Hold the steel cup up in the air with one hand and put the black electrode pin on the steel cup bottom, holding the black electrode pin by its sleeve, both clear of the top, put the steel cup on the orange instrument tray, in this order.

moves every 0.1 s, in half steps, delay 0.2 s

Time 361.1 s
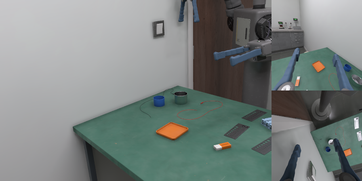C519 R573529613500600500545500411124e636454666 L574553476402519489490507599124e697599488

hold
R500500498
R501504492498498500500
R502512482496492502500
R503520470492488501500e496502496
R504528456488482503500e497502494
R505536442484478504500e495502491
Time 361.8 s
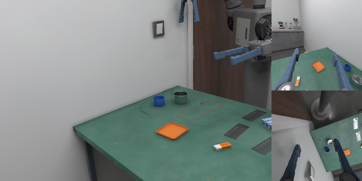C519 R573531610499600498549498413124e635454666 L574553476402519489490507599124e697599488

R508542430479474506500e491504491
R514546417475472506500e489504489
R521550406471472507500e489506489
R524552396469472509500e487506487
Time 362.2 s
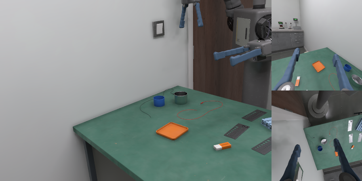C519 R574538598498599486561491421124e634455664 L574553476402519489490507599124e697599488

R528550390465472511500e485508487
R533548387463474511500e485508487
R537546387461478512500e485508487
R538542389459482514500e483510488
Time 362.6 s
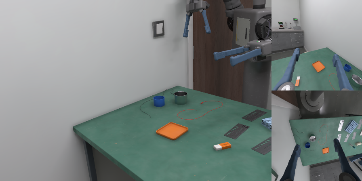C519 R579547579496594467574481436124e632457661 L574553476402519489490507599124e697599488

R538536397458488516500e483510488
R533532407460492518500e483510488
R530530418464498519500e481512486
R524528432468502521500e479512486
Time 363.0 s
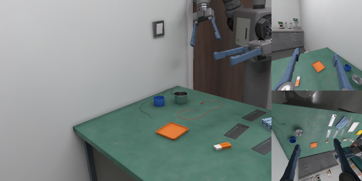C519 R585554560492583446582475448124e629458657 L574553476402519489490507599124e697599488

R519526448474506522500
R515524463478508524500
R512524477482510524500e481512486
R507524491486512523500e481512488
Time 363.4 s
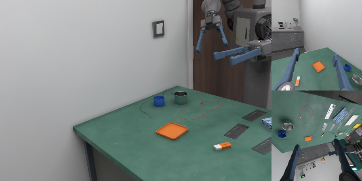C519 R588559550480572433584477451124e626460654 L574553476402519489490507599124e697599488

R502524502492514523500e483512486
R501522510496514522500e485512487
R500520518500514522500e489510487
R500518522502512520500e491508489
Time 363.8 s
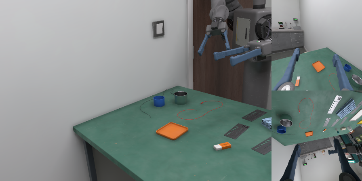C519 R589563549465563431582486445124e623462652 L574553476402519489490507599124e697599488

R498516522502510518500e493508489
R498512520503508514500e495506491
R499510516503506510500e497504494
R499506512503504508500e497504494
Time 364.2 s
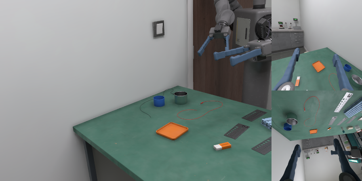C519 R589566553454560434580496440124e622464650 L574553476402519489490507599124e697599488

R501504508e498502496
Re500500498
hold
hold
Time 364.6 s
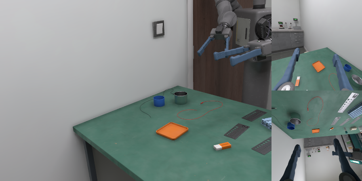C519 R589567555450559436579500438124e621464650 L574553476402519489490507599124e697599488

L474512520502502496476
L448526539505504490500
L418538565509506485500
L402540579514508481500
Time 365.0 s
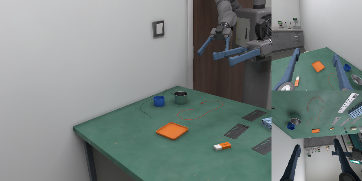C519 R589567555450559436579500438124e622464649 L571555479403521490491506599124e695598486

L393538592516512479500
L390536598516514479500
L392534606516516479500
R500500500500500500500 L398532607514516479500
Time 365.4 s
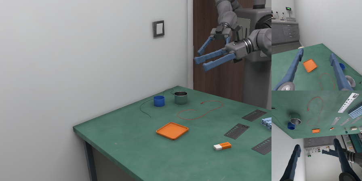C519 R589567555450559436579500438124e622464649 L552562495405533499498498600100e679589475

L419526591510514483500e406400451
L441520571505510486500e429400461
R500500500 L457516556501506490500
L459516552501506490500e441428484
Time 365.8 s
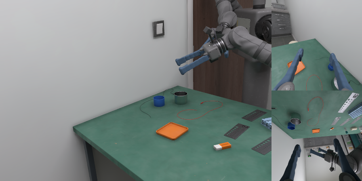C519 R589567555450559436579500438124e622464649 L537567511410543508505491600100e661572466

L461518553499504490500e432462498
L465520555495502489500
L466522559491502489500
L468524563489502487500
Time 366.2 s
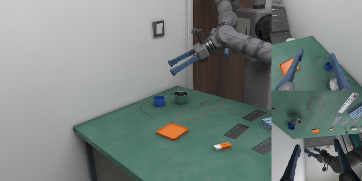C519 R589567555450559436579500438124e622464649 L530570521413548509506492600100e649564465

L472522562489500489500e408520536
L481518550489498491500e428484519
L488514541489498491500e447444505
L495514532489498491500e458414494
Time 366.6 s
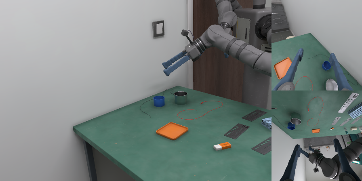C519 R589567555450559437579500438124e622464649 L525574531416555506506499600100e633568471

L497516528489496491500e462402494
L498518524489496493500e464400501
L498518526491496491500e459406508
L496518524491496491500e459410514
